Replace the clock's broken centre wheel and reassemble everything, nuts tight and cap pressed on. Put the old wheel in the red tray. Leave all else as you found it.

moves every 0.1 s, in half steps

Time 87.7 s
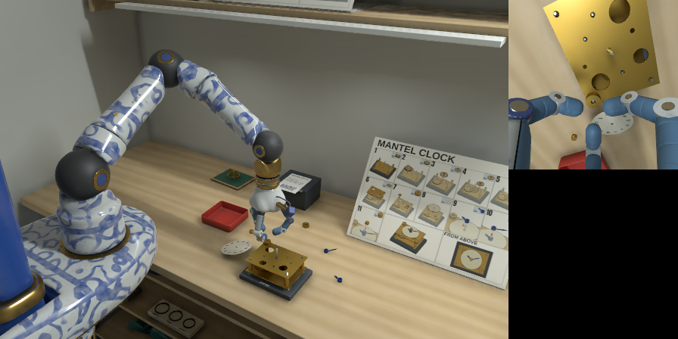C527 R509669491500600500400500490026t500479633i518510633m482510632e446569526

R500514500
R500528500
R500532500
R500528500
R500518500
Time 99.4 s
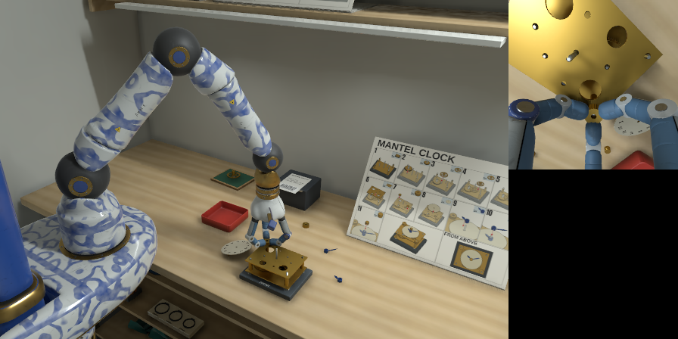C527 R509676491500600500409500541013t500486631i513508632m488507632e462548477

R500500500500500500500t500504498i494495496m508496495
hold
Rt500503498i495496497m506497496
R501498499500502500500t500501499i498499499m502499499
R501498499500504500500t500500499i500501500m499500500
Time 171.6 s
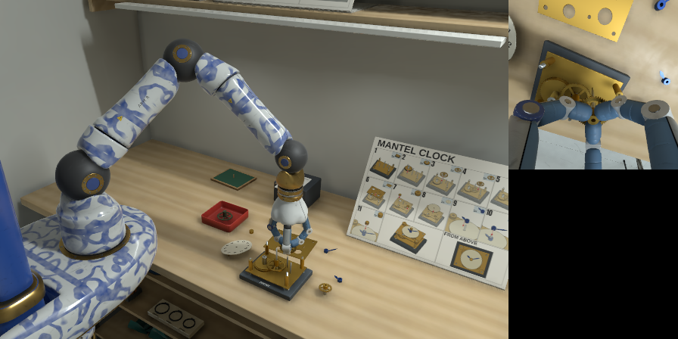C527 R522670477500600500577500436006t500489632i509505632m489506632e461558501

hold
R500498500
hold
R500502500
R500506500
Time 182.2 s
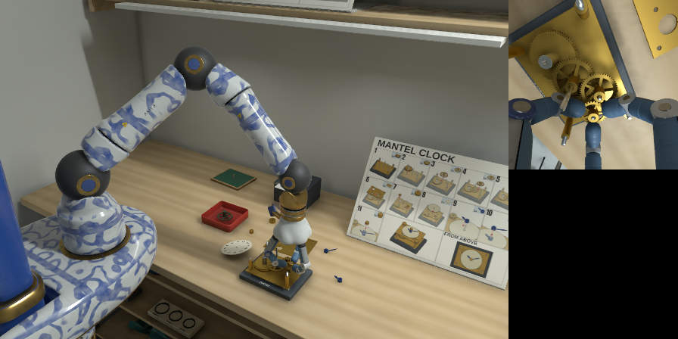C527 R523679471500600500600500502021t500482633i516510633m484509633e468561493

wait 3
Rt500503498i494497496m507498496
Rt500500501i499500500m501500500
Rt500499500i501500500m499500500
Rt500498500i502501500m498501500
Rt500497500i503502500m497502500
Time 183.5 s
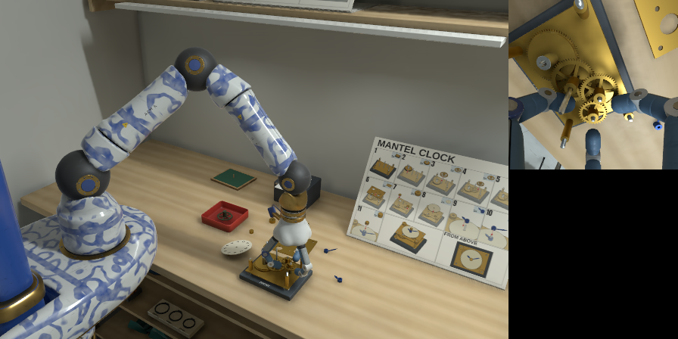C527 R523680471500600500600500502046t500469633i526516633m473515633e469561493

hold
hold
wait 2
R500488500
R500470500
R497448506500494500500
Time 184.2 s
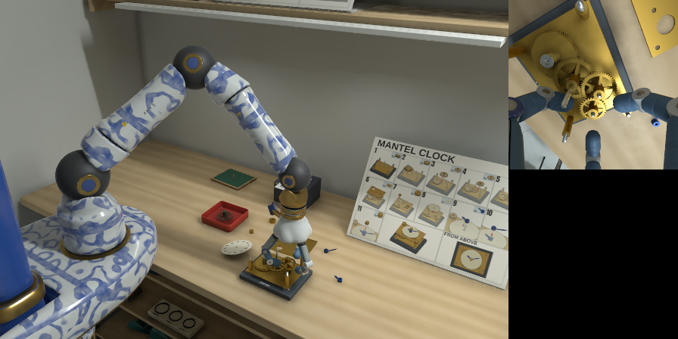C527 R524677471500600500600500502048t500468633i528516633m472516633e467559493

R497428514500482500500
R493436535500454500500
R489464562499420501500
R487496582499398501500
R487516588499390501500
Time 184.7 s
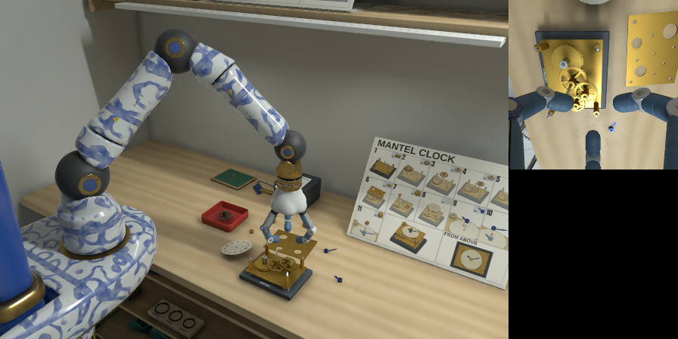C527 R522665481500600500590500545048t500468633i528516633m472516633e458551493

R485530586500388503500e500506514
R487540588501390501500
R487548585500394500500
R487554582500396500500
R488554569501414501500
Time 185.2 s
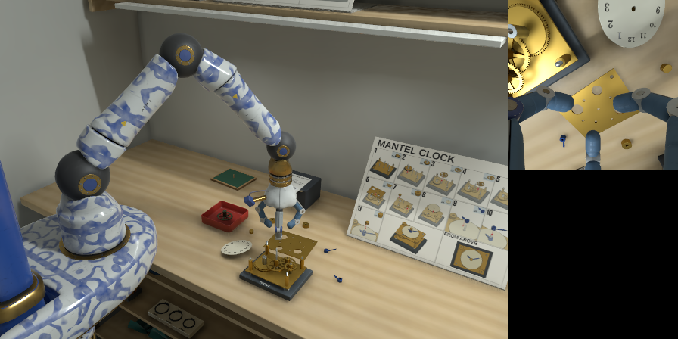C527 R517675504500600499508501600048t500468633i528516633m472516633e461555497

R492548545503442500500
R496532524501468499500
R497514509
hold
hold
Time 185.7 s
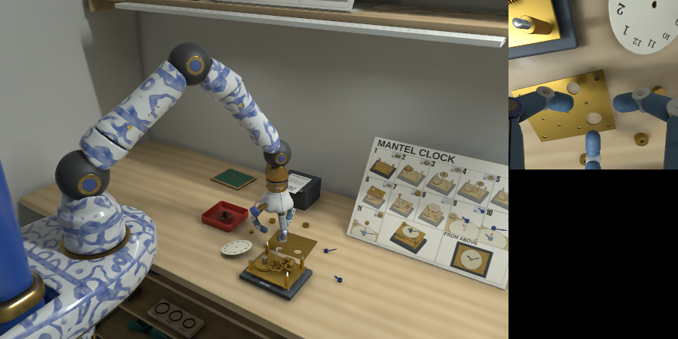C527 R515684513500600500470500595048t500468633i528516633m472516633e464559498

R500498497500500500500
R501504499
R500516500
R500524500
R500528500
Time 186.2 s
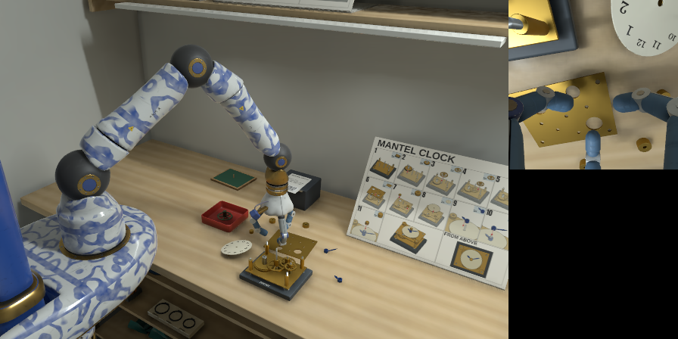C527 R516687513500600500470500595048t500468633i528516633m472516633e466561499

R500526500
R500526500
R500518500
hold
hold
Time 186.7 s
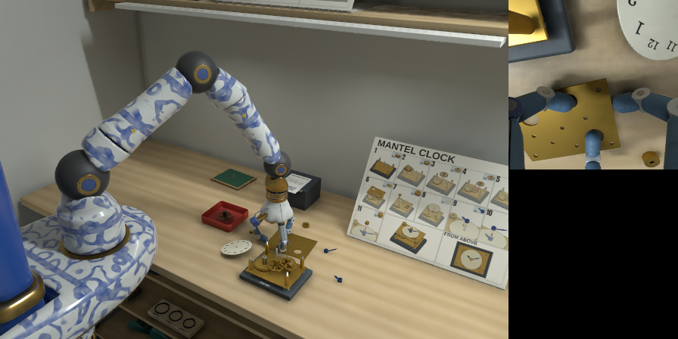C527 R516692513500600500470500595048t500468633i527516632m472516632e468564499

Rt500505500i495497501m505498501
Rt500511500i491494501m510495501
Ri490494501m510494501
Rt500501500i500499500m504498500
Rt500506495i492495494m508495494
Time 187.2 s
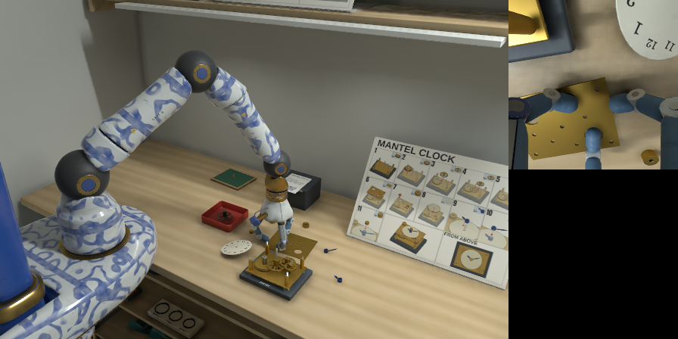C527 R516691513500600500470500596039t500473634i524514634m476514634e468564499

Rt500512492i485491489m515491489
Rt500516490i480489486m520488485
Rm520488486
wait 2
R501500499
R501492499
R500486500
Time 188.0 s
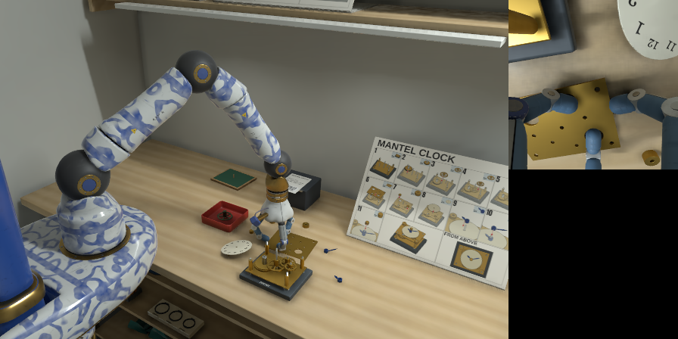C527 R516691513500600500470500595039t500473633i524514632m476514633e468564499

R500482500
R499472499
R497456494
R493438482e470458488
R488428463499502499500e462448479
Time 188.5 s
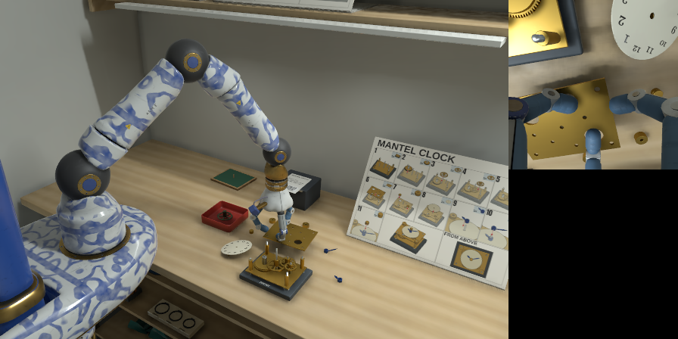C527 R515682511500600500470500596039t500473633i524514632m476514633e463557497

R481428445499504499500e459444468
R475434431499506499500e457446458
R472444422499506499500e459450454
R471454415499506499500e461458457
R471466413499506499500
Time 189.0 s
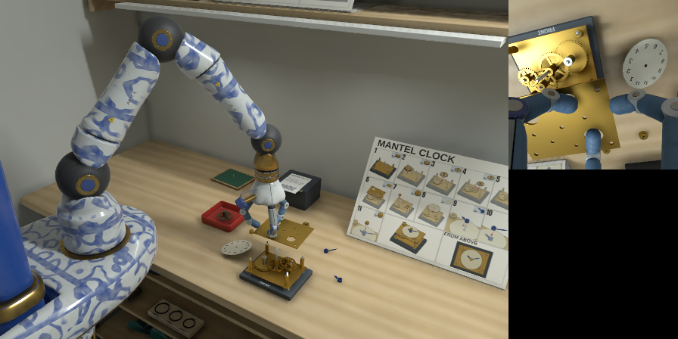C527 R508665490502600499476501597039t500473633i524514632m476514633e452543486

R471480418497504497500
R478500439
R487514465497502500500
R496514484
hold
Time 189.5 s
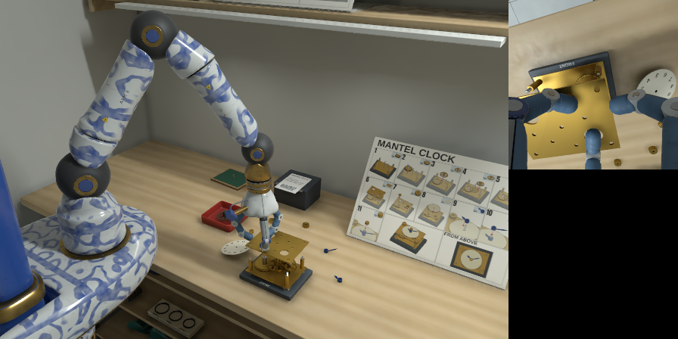C527 R505666478503600498478503597039t500473633i524514632m476514633e450540480

hold
hold
hold
hold
R500504500
R499510501500502500500
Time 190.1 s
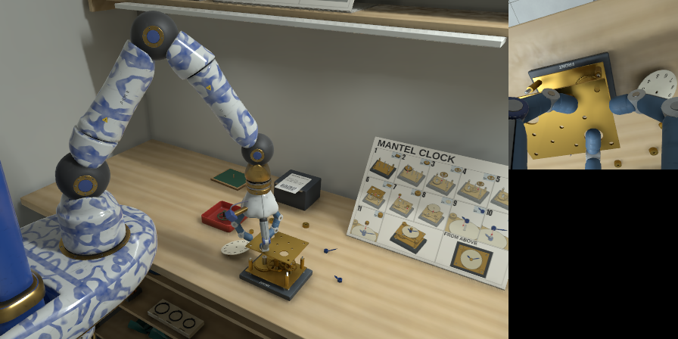C527 R504666478503600498478503597039t500473633i524514632m476514633e451541480

R499512501
R500512500i481488488
R500512500
R500508500
R500504500
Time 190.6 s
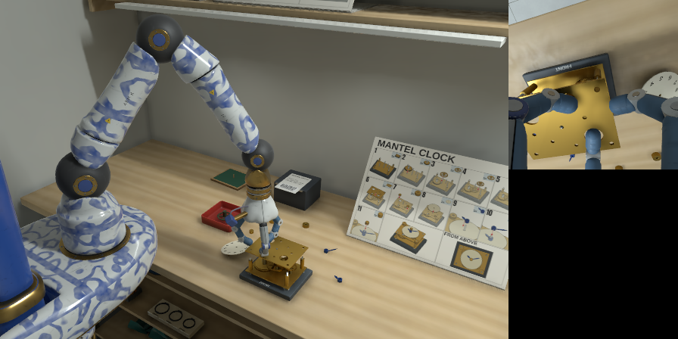C527 R504670479502600498478503598039t500473634i524514632m476514633e453542481

hold
hold
hold
R500504500
R500512500
R500516500
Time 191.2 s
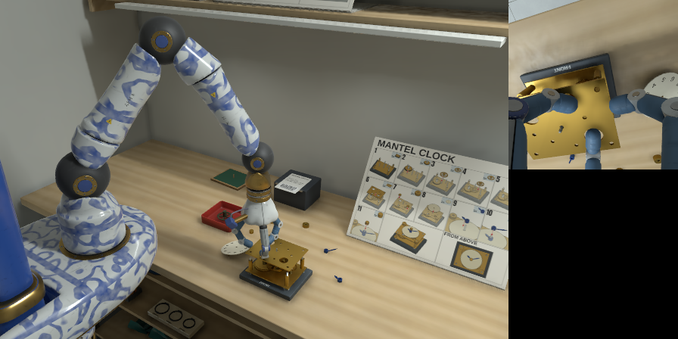C527 R504672479502600498479503598039t500473634i524514632m476514633e454543481

R500514500
R500508500
hold
hold
hold
R500502500
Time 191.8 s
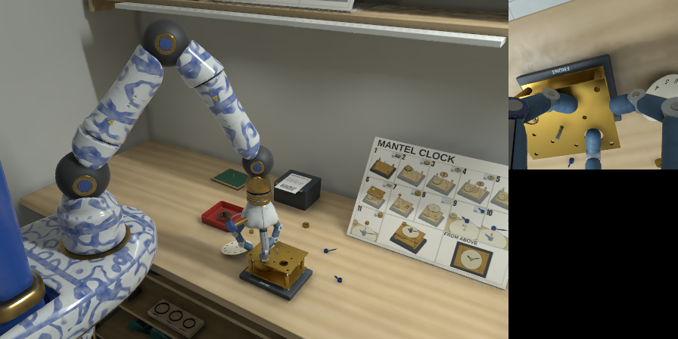C527 R504674479502600498479503598039t500473634i524514632m476514633e456544481

R499504501
R499508501499502499500
R500512500
R500512500t500517489i481488489
R500510500
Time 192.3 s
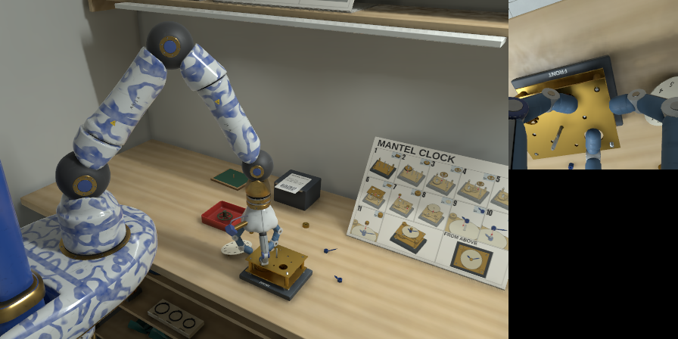C527 R504677479503600497479503598039t500473634i524514632m476514633e457546482

R499506499
hold
hold
R500500500
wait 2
R500500500500500500500t500509495i491494496m511493494
Rt500499500i499500500m501500500
Ri501500500m499500500
Rt500498500i502501500m498501500
Rt500497500m497502500
Rt500497500i503502500m497502500
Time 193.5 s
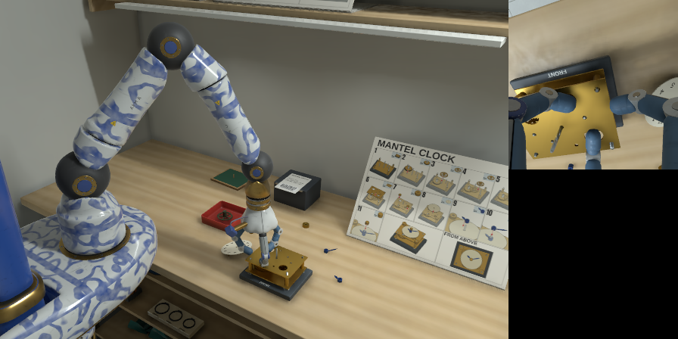C527 R504677479503600497479503598043t500470634i524515632m474515633e458546482

Rt500494503i506503504m495503504
Rm496502503
hold
Rt500498501
R500494500t500498500
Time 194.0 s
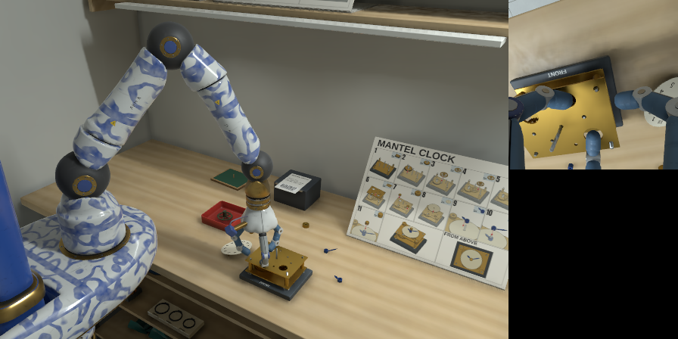C527 R504677479503600497479503598053t500466636i530517636m470517636e458546482

R500482500
R500478500
R500486500
hold
R500500500
hold
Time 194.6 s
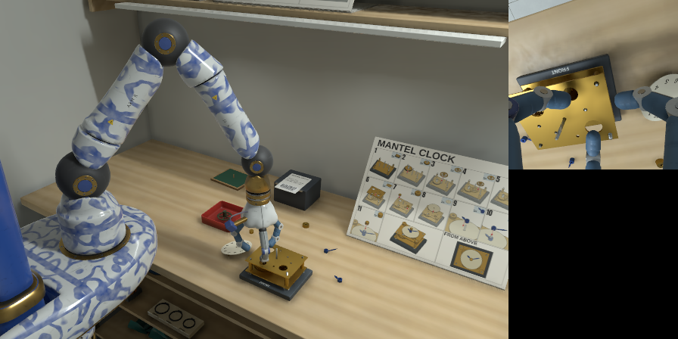C527 R504674479503600497479503598054t500465636i530517636m470517636e455544481

R503490506499498501500t500507497i496497497m505497497
R511474517500496503500t500512497i491494497m510494497
R527470541501494501500t500512497i490494497m510494497
R544482566500488500500t500507499i494497499m506497499
R556496586500484500500i495498499m504498499
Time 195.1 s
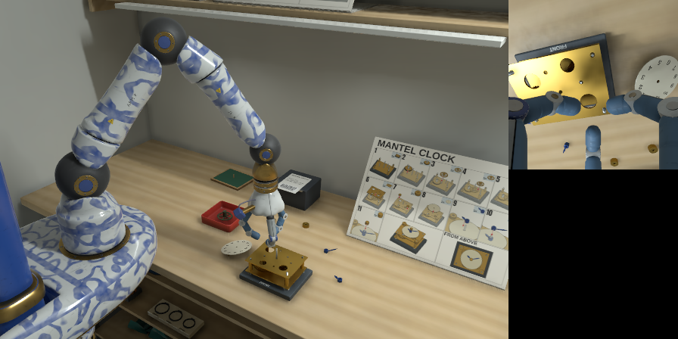C527 R510669487502600497474503596031t500477632i521512633m479512633e455545485

R559508591501484501500t500502500i499500499m501500499
R560514590501484501500i498499500m502499500e536548543
R560520590503484500500e537554545
R559526591503484500500
R559530591503484500500
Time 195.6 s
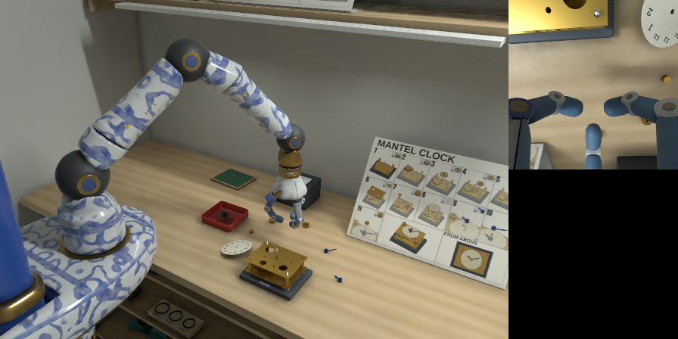C527 R525673512500600498459502591027t500479632i518511633m482511633e465558497

R559534586503484500500
R557538584503484500500
R545540569503488497500
R532538548503492497500
R519528527503494497500
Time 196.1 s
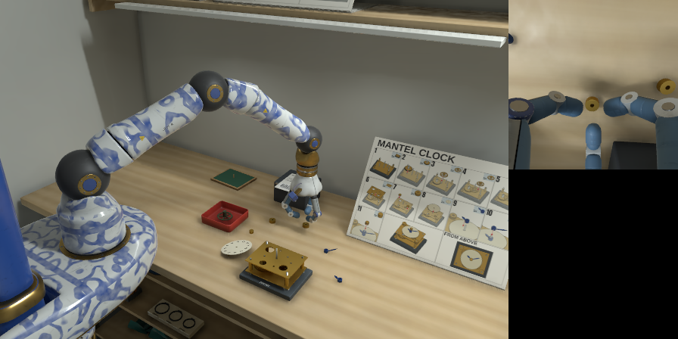C527 R538683532499600499449500586026t500479632i518511633m482511633e474578505

R509514511
R501502501
hold
hold
R501514499
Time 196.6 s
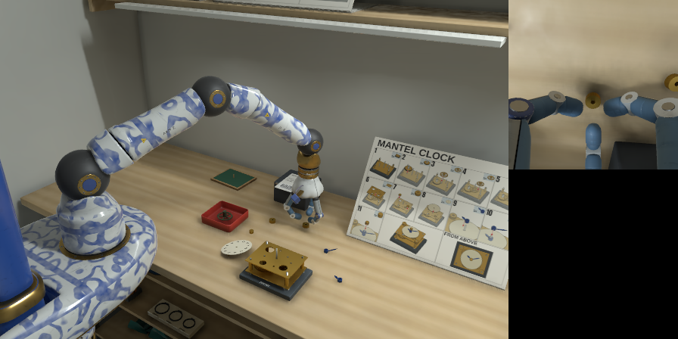C527 R539684534500600500447500585026t500479632i518511633m482511633e474580505

R501528499
R500534500
R500528500
R500516500
R500504500500500500500
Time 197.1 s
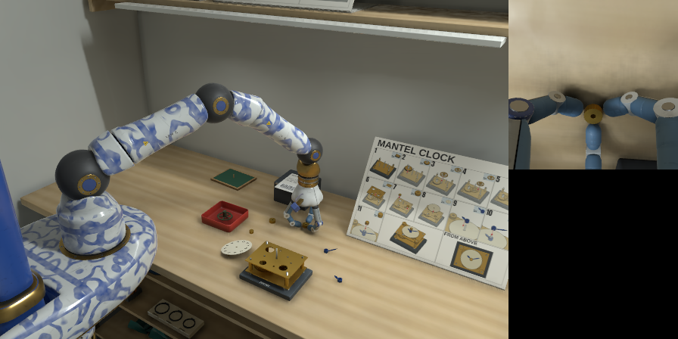C527 R539691534500600500448500585026t500479632i518511633m482511633e476585506

R500500500
hold
Rt500502500i498498500m502498500
Rt500504500i496497500m504497500
Rt500504500i496497500m504497500
Rt500504500i496498500m504498500
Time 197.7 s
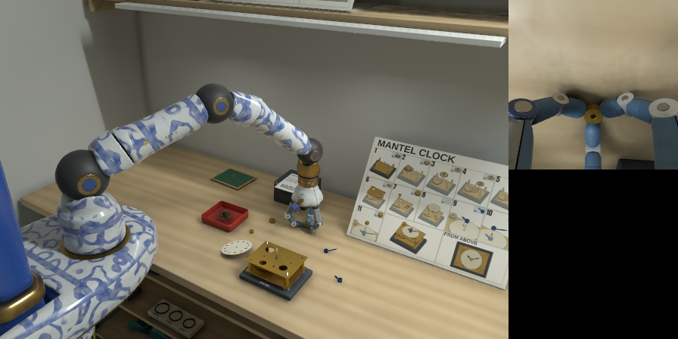C527 R539692534500600500448500585019t500482632i515508633m485508633e476585506

Rt500501500i499500500m501500500
Rt500502498i495497496m505497496
Rt500507495i488493491m511494491
Rt500511492i483490486m517490486
Ri484492489m515491489
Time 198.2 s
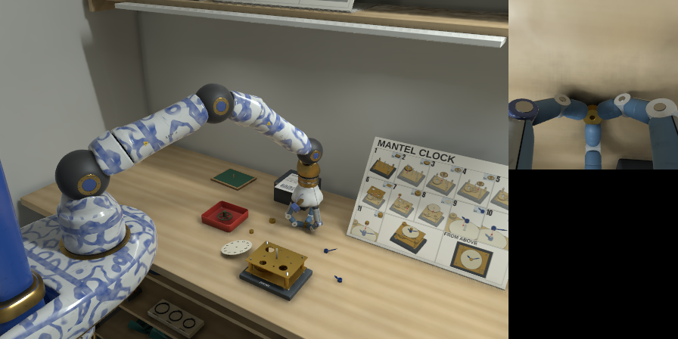C527 R539692534500600500448500585013t500484631i513506631m488507631e476585506

hold
R499496499
R499482493
R496468484500498500500i485493488m514492489
R490460459500494500500
